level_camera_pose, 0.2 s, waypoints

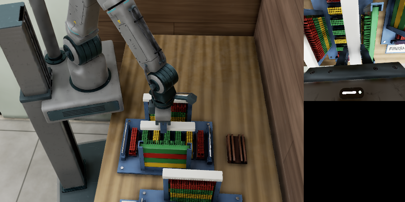R 0 931 709, 0 100 1, -4 1 -100, 28. Base. Camera 1928, -3 75 66, 100 4 0
R500733427500600501496501400028 B500500500

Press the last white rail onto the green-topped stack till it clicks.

R497733423499600500492500400000
